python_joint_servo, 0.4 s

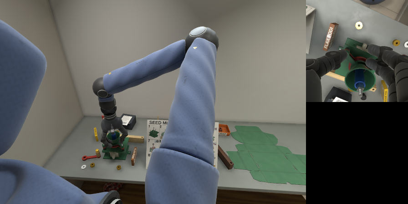R joints 117 11 -110 122 -64 15 85, 552 88 179, 0 0 -100, -42 91 0, 38, tips 0 -31 177, 15 30 178, -15 30 178. Torso joints 683. Base. Camera 10 -239 798, 84 16 -51, 19 -98 -1
arm.servo_j([2.045, 0.185, -1.927, 2.131, -1.111, 0.254, 1.486])
arm.gripper.move(0.038)
arm.move_thumb(0.000, -0.031, 0.177)
arm.move_index(0.015, 0.030, 0.178)
arm.move_middle(-0.015, 0.030, 0.178)
torso.move(0.683)
base.move(0.000, 0.000, 0.000)

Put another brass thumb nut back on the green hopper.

arm.servo_j([1.973, 0.163, -1.999, 2.185, -1.060, 0.122, 1.244])
arm.move_middle(-0.015, 0.029, 0.178)
